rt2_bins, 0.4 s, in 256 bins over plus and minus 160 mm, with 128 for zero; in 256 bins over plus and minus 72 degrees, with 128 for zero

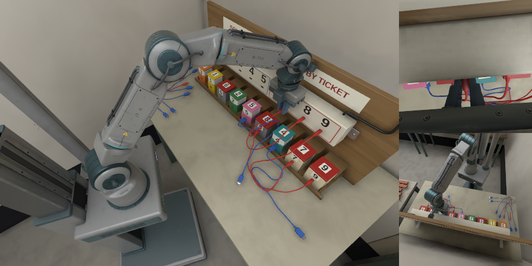R 682 72 198, 9 2 -100, 31 -95 0, 11. Base. Camera 314 -368 784, 7 60 -80, 96 -25 -10

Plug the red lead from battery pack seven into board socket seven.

0 132 129 128 127 131 128 255 128 128 128
